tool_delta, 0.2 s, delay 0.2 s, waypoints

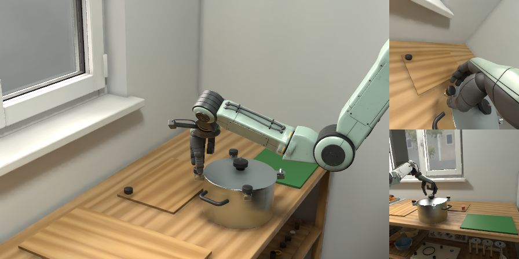R 27 713 1495, 0 100 0, -1 0 100, 43, tips 15 26 148, 32 87 150, 8 89 150, -13 49 74. Base. Camera 1662, 1 37 93, 100 -2 0

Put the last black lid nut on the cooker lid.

R545522450497500479502t504498500i499500500m500499500r500500505 B500500499
